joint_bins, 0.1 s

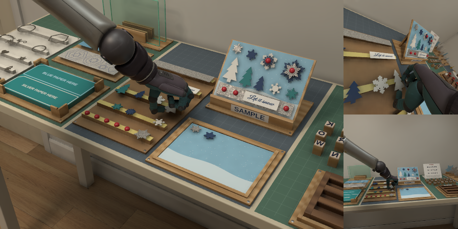R joints 6 82 -52 93 131 25 -70, 456 -414 10, 2 -3 -100, 44 -90 4, 17, tips 17 24 106, 17 68 108, 7 44 68, -10 41 61, -22 40 55. Torso joints 813. Base. Camera -425 -612 644, 80 18 -58, 21 -98 -2

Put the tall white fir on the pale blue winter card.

129 124 127 130 124 129 129 36 128 128 128 128 128 128 128 128 128 128 128 127 128 128 128 128 128 128 128
